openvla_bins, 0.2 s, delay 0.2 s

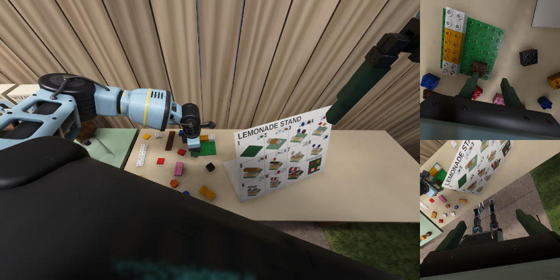R 223 -19 172, 0 62 79, 94 27 -21, 110. L -70 46 654, 0 62 79, 16 78 -61, 50. Base. Head 20 52. Camera 1376, 0 -62 -79

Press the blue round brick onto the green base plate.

128 128 128 128 128 128 255 123 155 107 128 119 116 115 128 128 128 128 128
